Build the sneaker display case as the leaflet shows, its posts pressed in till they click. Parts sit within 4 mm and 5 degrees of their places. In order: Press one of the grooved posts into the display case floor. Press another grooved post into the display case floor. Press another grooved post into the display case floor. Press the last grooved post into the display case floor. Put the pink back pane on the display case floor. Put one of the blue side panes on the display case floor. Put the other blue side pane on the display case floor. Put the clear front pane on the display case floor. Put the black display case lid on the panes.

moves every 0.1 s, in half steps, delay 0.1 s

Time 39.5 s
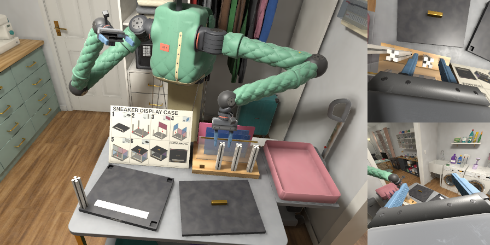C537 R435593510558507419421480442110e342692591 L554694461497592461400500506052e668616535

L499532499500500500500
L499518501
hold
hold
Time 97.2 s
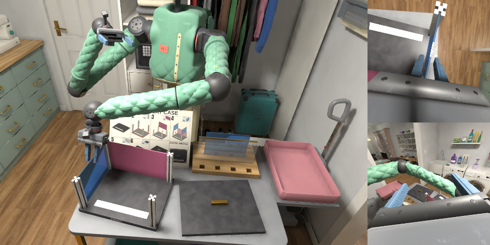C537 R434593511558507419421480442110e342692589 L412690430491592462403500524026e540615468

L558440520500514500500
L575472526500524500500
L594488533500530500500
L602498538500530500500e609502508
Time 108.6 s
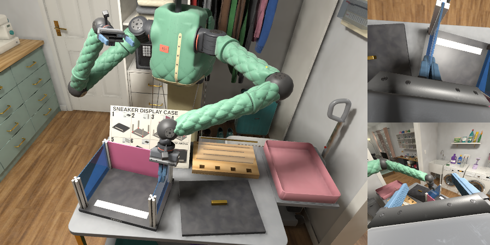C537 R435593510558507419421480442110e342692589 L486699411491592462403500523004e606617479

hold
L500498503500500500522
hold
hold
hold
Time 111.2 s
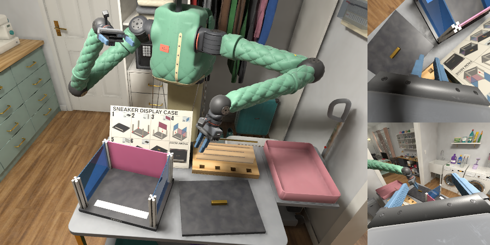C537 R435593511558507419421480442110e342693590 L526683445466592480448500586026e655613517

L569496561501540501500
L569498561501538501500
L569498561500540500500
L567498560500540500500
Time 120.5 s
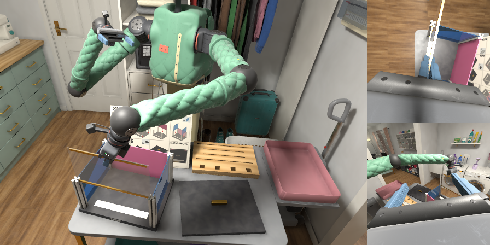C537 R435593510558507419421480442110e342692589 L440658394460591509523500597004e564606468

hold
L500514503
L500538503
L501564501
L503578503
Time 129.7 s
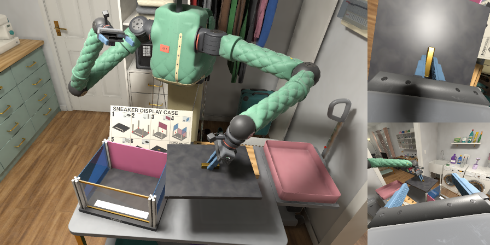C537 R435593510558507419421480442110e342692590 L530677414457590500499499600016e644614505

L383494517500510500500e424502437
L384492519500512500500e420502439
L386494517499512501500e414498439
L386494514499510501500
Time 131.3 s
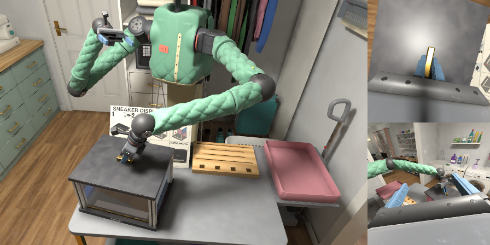C537 R435593510558507419421480442110e342692589 L448682423458590510523500597016e585616472

hold
hold
hold
hold
L503496503
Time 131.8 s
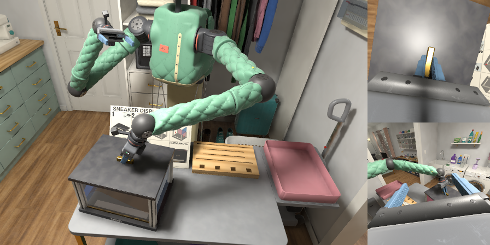C537 R435593510558507419421480442110e342692589 L448682423458590510523500597016e585616472

hold
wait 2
L500494503
L500494503500502500500
L500496503
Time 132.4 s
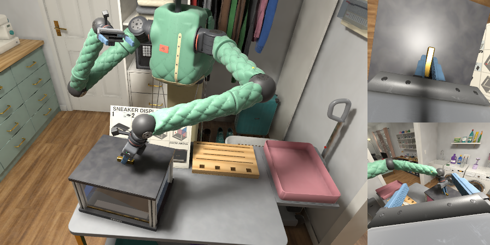C537 R435593511558507419421480442110e342692589 L448683423458590510523500597016e585616472

L500500503
L500502503e480508495
L500504503e480506495
L500506503
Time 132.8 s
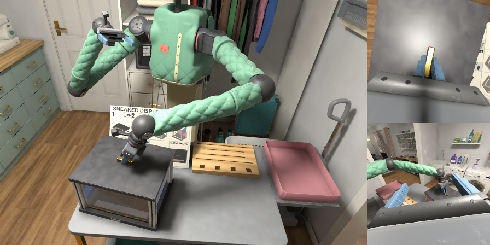C537 R435593510558507419421480442110e342692589 L448684423458590511523500597016e585617472

L500510503
L500510503
L501506501
L501502501
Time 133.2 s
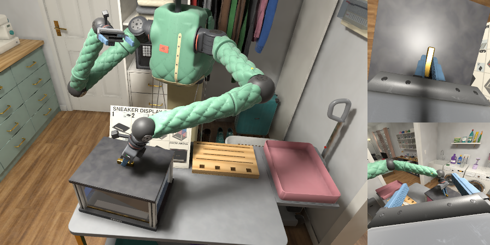C537 R435593510558507419421480442110e342692589 L448686423458590510523500597016e585617472

hold
hold
L500498503500500500528
hold
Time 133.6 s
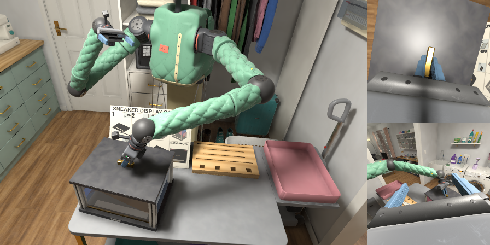C537 R435593511558507419421480442110e342692589 L448687423458590510523500597016e585618472

hold
hold
L503486503
L506468503
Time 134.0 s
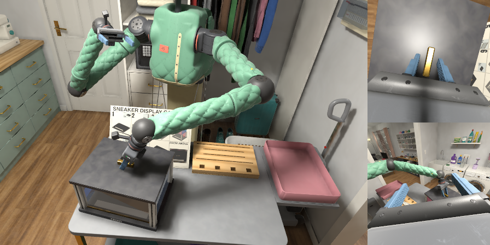C537 R435593511558507419421480442110e342692589 L448687423458590511524500597044e584618472

L510442501
L516422498
L523410497
L527412495e506466503
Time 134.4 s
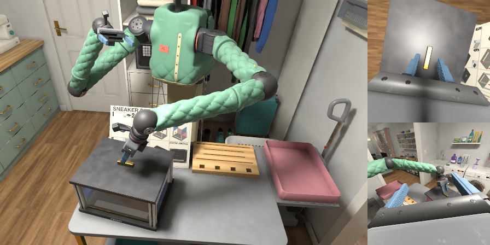C537 R435593511558507419421480442110e342692589 L450675422458590510523500597044e587614472

L525428497
L518446498
L511468500
hold
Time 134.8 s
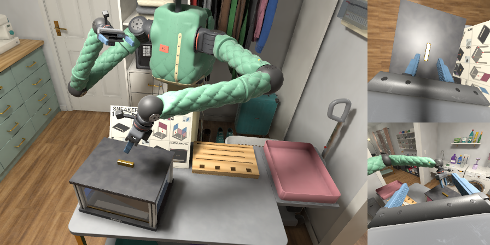C537 R435593511558507419421480442110e342692589 L455662421458590510523500597044e591607474

hold
hold
hold
hold
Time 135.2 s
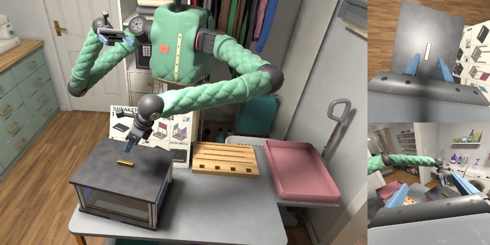C537 R435593510558507419421480442110e342692589 L455661421458590511524500597044e591606474

hold
hold
hold
L500496503
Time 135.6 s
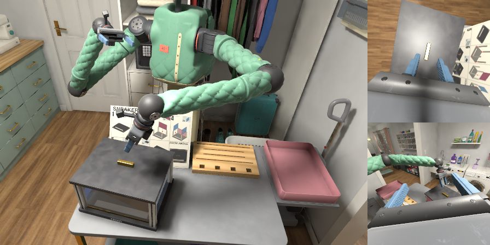C537 R435593511558507419421480442110e342692589 L455661421458590511523500597044e591606474

hold
hold
hold
hold
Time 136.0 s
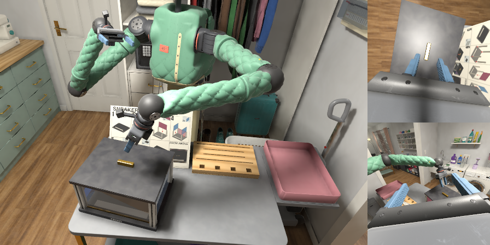C537 R435593510558507419421480442110e342692589 L455661421458590511523500597044e591606474

done
